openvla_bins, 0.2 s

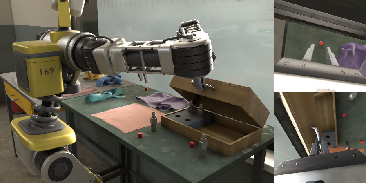R 229 -21 941, 28 84 46, -74 49 -46, 8. L 41 -72 1584, 25 85 46, 62 22 -75, 40. Base. Camera 1207, -1 -96 -28

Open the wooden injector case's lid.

139 113 132 128 128 128 15 128 128 128 128 128 128 92 128 128 128
